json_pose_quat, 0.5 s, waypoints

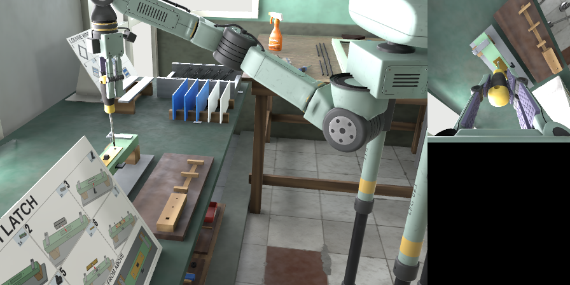R 819 -184 1069, 0 0 -100, -64 77 0, 32. Base. Camera 599 956 1419, -4 -91 -41, -100 4 1
{"arm": {"position": [0.819, -0.184, 1.069], "rotation": [0.001, 0.341, -0.940, 0.000], "gripper": 0.032}, "base": [0.000, 0.000, 0.000]}

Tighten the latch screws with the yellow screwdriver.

{"arm": {"position": [0.821, -0.185, 1.070], "rotation": [0.002, 0.800, -0.599, -0.001], "gripper": 0.022}}
